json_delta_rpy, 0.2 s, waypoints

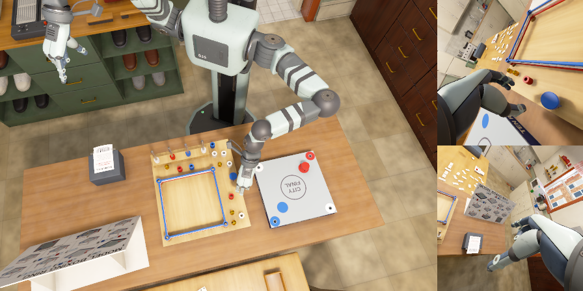R 519 -216 534, 0 0 -100, 100 0 0, 61, tips 13 -11 103, 13 89 104, 5 36 63, -8 34 55. L 519 286 79, 0 1 -100, -99 -17 0, 44, tips 12 -11 105, 20 -67 105, 5 -68 105, -8 -34 55. Base. Camera 829 333 1137, -37 -16 -92, -38 92 -1

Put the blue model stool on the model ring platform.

{"right": {"position": {"x": 0.0, "y": -0.3, "z": -0.1}, "rotation": {"roll": 0.1, "pitch": -0.1, "yaw": 0.0}, "grip": 0.76, "thumb": {"thumb_x": -0.2, "thumb_y": 0.3, "thumb_z": 0.1}, "index": {"index_x": 0.3, "index_y": 0.0, "index_z": 0.4}, "middle": {"middle_x": 0.2, "middle_y": 0.6, "middle_z": 0.7}, "ring": {"ring_x": 0.0, "ring_y": -0.4, "ring_z": 0.5}}, "left": {"position": {"x": -22.3, "y": -32.3, "z": -3.0}, "rotation": {"roll": 0.0, "pitch": 0.1, "yaw": -0.6}, "thumb": {"thumb_x": 0.3, "thumb_y": 0.4, "thumb_z": 0.0}, "index": {"index_x": 0.0, "index_y": -0.5, "index_z": 0.0}, "ring": {"ring_x": 0.0, "ring_y": -0.1, "ring_z": -0.3}}, "base": {"forward": -0.3, "left": 0.1, "turn_left": 0.0}}
